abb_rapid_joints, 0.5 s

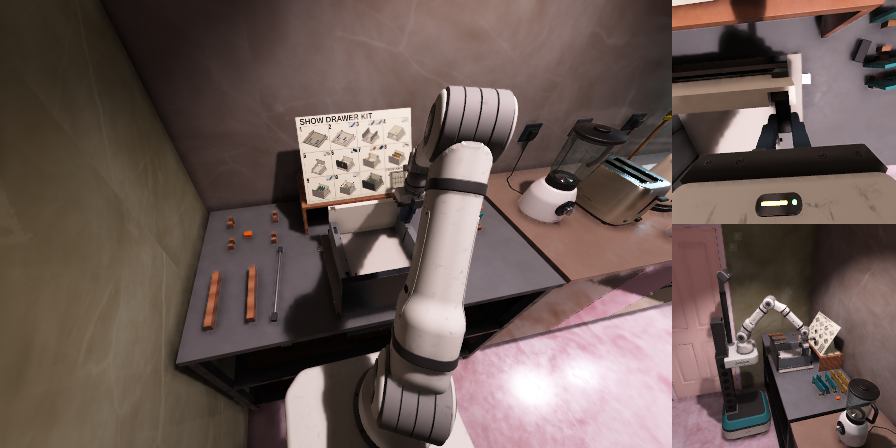R joints 26 33 100 1 47 -26, 553 -235 146, 1 0 -100, -1 -100 0, 19. Torso joints 566. Base. Camera -2 135 739, 69 -15 -71, -21 -98 0
MoveAbsJ [25.7,33.1,99.7,0.6,46.7,-25.6], vmax, fine, tool0;
g_MoveTo 18.7;
Set_torso [566.2];
Set_base [0.0,0.0,0.0];

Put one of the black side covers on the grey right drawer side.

MoveAbsJ [25.6,32.6,100.1,0.4,47.0,-25.8], vmax, fine, tool0;
g_MoveTo 28.7;
Set_torso [564.9];
Set_base [0.1,0.0,0.0];
